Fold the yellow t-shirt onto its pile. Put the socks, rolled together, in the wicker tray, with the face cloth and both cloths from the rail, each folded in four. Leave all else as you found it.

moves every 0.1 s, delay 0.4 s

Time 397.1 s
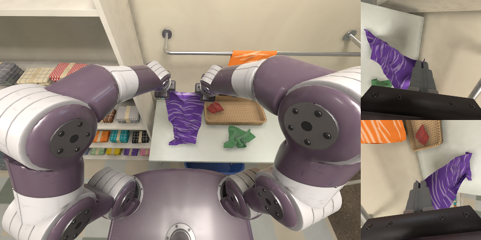C557 R527616360502581558495558419003e545533272 L486616363504581558505442581002e459540273 E500557

R500476510510500499500 L500476510510500499500
R500480510510500500500 L500480510510501499500
R500485510508500500500 L500486510508500500500
R500490510505500499500 L500489510505500500500
R500491512504500499500 L500492512504500500500
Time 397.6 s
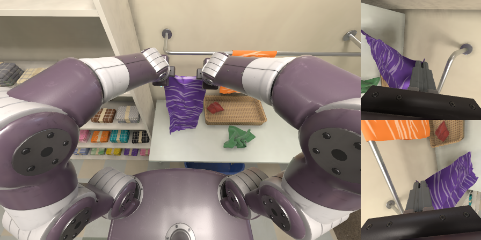C557 R527599365504570572496572430003e548532264 L486599368504570572504428569002e457536267 E500557

R500493514503500500500 L500493514504500499500
R500495515503500500500 L500494514504500499500
R500496513504500500500 L499495513503500500500
R500497508 L500497508
L500498502
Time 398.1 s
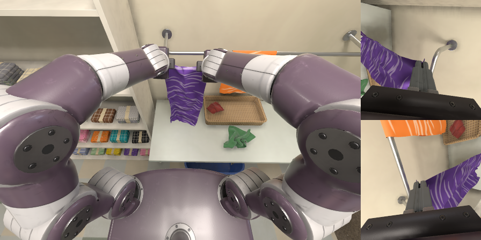C557 R527593371504561579496579439003e548533265 L486593374505561579504421561002e457536268 E500557

hold
hold
hold
hold
hold
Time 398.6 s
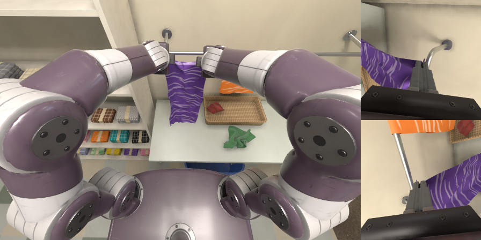C557 R527592376504559581496581442003e546533268 L486592379505559581504419559002e458537271 E500557

R500500500
hold
hold
hold
hold
